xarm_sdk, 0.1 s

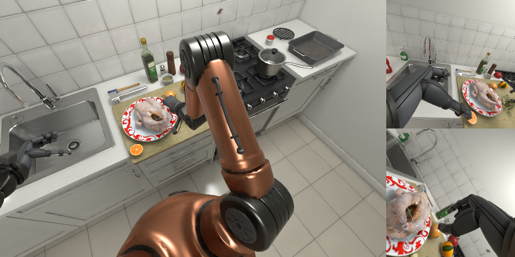R 557 -183 203, 54 0 -84, 80 29 52, 18, tips 13 18 105, 13 61 105, 5 36 62, -8 34 55. L 455 199 359, 24 -81 -54, -94 -33 7, 81, tips 13 10 103, 18 -89 104, 3 -89 105, -11 -90 102. Camera 42 -34 826, 48 -26 -84, -48 -88 0
right.set_servo_cartesian([556.9, -182.9, 203.0, 148.3, 8.9, 104.4])
right.set_gripper_position(190)
right.move_thumb(12.8, 18.0, 104.6)
right.move_index(13.0, 60.8, 105.5)
right.move_middle(5.4, 36.4, 62.1)
right.move_ring(-8.4, 34.0, 55.3)
left.set_servo_cartesian([454.7, 199.0, 359.1, 172.8, -57.0, -64.6])
left.set_gripper_position(850)
left.move_thumb(12.6, 10.3, 103.3)
left.move_index(17.8, -89.0, 104.3)
left.move_middle(3.3, -89.5, 105.3)
left.move_ring(-10.6, -90.1, 102.1)

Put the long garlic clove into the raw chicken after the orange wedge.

right.set_servo_cartesian([547.8, -195.2, 211.1, 146.3, 4.0, 100.6])
right.set_gripper_position(192)
right.move_thumb(13.1, 17.5, 104.6)
right.move_index(12.9, 60.9, 105.4)
right.move_middle(5.4, 36.5, 61.7)
right.move_ring(-8.4, 34.0, 54.9)
left.set_servo_cartesian([454.9, 199.3, 359.3, 172.9, -57.0, -64.7])
